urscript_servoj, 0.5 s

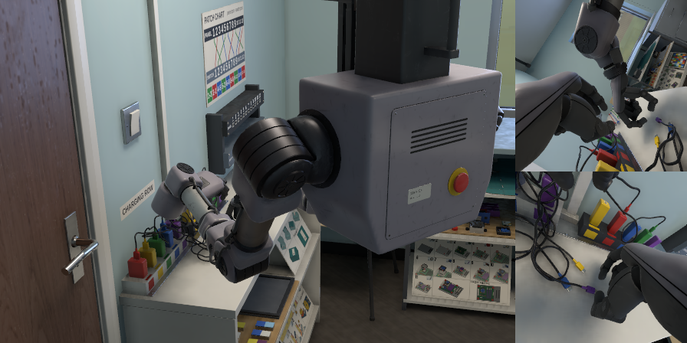R joints 40 -13 51 -3 -54 -9, 695 -110 23, 2 2 -100, 96 27 2, 10, tips 16 29 109, 22 64 109, 5 43 74, -11 40 66, -27 38 59. L joints 33 -10 75 59 -64 -92, 672 -15 142, 58 -46 -67, -3 81 -58, 22, tips 20 -29 124, 22 -65 125, 5 -66 125, -11 -32 67, -26 -32 61. Torso joints 457. Base. Camera -713 730 785, 79 -50 -34, -54 -84 -3
servoj([0.7033, -0.2295, 0.8815, -0.0609, -0.9353, -0.1657]) # right
rq_move(230) # right
set_thumb([0.016, 0.029, 0.109]) # right
set_index([0.022, 0.064, 0.109]) # right
set_middle([0.005, 0.043, 0.074]) # right
set_ring([-0.011, 0.040, 0.066]) # right
set_little([-0.027, 0.038, 0.059]) # right
servoj([0.5678, -0.1769, 1.3062, 1.0324, -1.1178, -1.6027]) # left
rq_move(197) # left
set_thumb([0.020, -0.029, 0.124]) # left
set_index([0.022, -0.065, 0.125]) # left
set_middle([0.005, -0.066, 0.125]) # left
set_ring([-0.011, -0.032, 0.067]) # left
set_little([-0.026, -0.032, 0.061]) # left
set_torso([0.457])
set_base([0.000, 0.000, 0.0000])

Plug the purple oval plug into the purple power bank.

servoj([0.7191, -0.2189, 0.7848, -0.0338, -0.8551, -0.2071]) # right
rq_move(229) # right
set_thumb([0.016, 0.029, 0.108]) # right
set_ring([-0.011, 0.040, 0.065]) # right
servoj([0.5677, -0.1769, 1.3069, 1.0313, -1.1191, -1.6020]) # left
rq_move(198) # left
set_thumb([0.021, -0.029, 0.124]) # left
set_ring([-0.011, -0.033, 0.067]) # left
set_little([-0.026, -0.033, 0.060]) # left
set_base([0.000, 0.000, -0.0001])
